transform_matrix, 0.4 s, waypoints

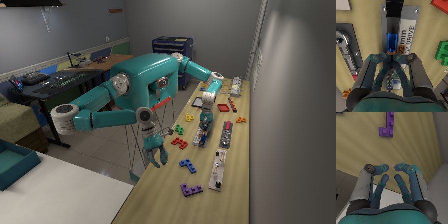R 423 -404 168, 45 -13 -88, 20 -95 24, 22, tips 0 -18 123, 17 0 123, 0 17 123, -18 0 123. L 417 54 65, 1 -1 -100, -46 -89 0, 11, tips 0 12 122, 11 0 121, 0 -12 122, -11 0 122. Base. Camera 775 -812 745, -51 68 -52, 80 59 -2
right matrix: 0.871 0.197 0.451 0.423 0.282 -0.951 -0.128 -0.404 0.403 0.239 -0.883 0.168; gripper: 0.022; thumb: 0.000 -0.018 0.123; index: 0.017 0.000 0.123; middle: 0.000 0.017 0.123; ring: -0.018 0.000 0.123
left matrix: 0.890 -0.456 0.007 0.417 -0.456 -0.890 -0.008 0.054 0.010 0.004 -1.000 0.065; gripper: 0.011; thumb: 0.000 0.012 0.122; index: 0.011 0.000 0.121; middle: 0.000 -0.012 0.122; ring: -0.011 0.000 0.122
base: 0.000 0.000 0.000

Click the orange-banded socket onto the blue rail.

right matrix: 0.871 0.198 0.449 0.424 0.282 -0.951 -0.129 -0.404 0.402 0.239 -0.884 0.168; thumb: 0.000 -0.017 0.123; ring: -0.018 0.000 0.124
left matrix: 0.892 -0.452 0.001 0.416 -0.452 -0.892 0.002 0.057 0.000 -0.002 -1.000 0.043; gripper: 0.030; thumb: 0.000 0.018 0.125; index: 0.025 0.000 0.127; middle: 0.000 -0.024 0.127; ring: -0.026 0.000 0.127
